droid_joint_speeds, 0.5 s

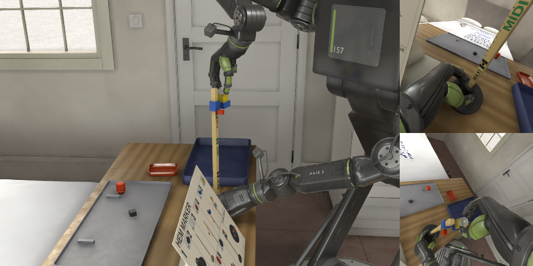R joints 121 35 -121 123 -79 102 -4, 352 -213 373, 4 2 -100, -11 -99 -2, 29, tips 15 25 124, 24 69 125, 6 69 125, -10 40 65, -22 40 59. L joints 25 2 -76 61 -27 -15 126, 392 -188 33, -5 -79 -60, -100 5 1, 29, tips 15 -24 124, 24 -67 125, 7 -70 125, -10 -43 56, -22 -42 51. Torso joints 426. Base. Camera 1097 786 712, -52 -78 -35, -83 56 -3

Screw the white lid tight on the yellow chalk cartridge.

[0.01, 0.00, 0.00, 0.00, -0.01, -0.02, -0.02, 0.80, 0.002, 0.005, 0.000, 0.000, -0.011, 0.000, 0.001, -0.015, 0.000, 0.000, 0.000, 0.000, 0.002, -0.002, 0.002, 0.00, 0.00, 0.00, 0.00, 0.00, 0.00, 0.00, 0.85, 0.000, 0.000, 0.000, 0.000, 0.000, 0.000, 0.000, 0.000, 0.000, 0.000, 0.000, 0.000, 0.000, 0.000, 0.000, 0.000, 0.000, 0.000, 0.000]
